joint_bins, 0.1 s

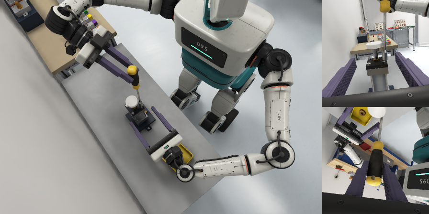R joints 114 47 -82 84 -30 86 -64, 416 -90 346, -19 77 -61, -92 -35 -16, 33. L joints 79 39 -91 81 -2 59 -100, 476 -21 174, -21 -98 0, -98 21 1, 90. Torso joints 245. Base. Camera 592 265 961, -23 -31 -92, -66 75 -9

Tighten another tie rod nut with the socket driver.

128 127 128 127 128 128 128 0 128 128 128 128 128 128 128 179 128 128 128 128
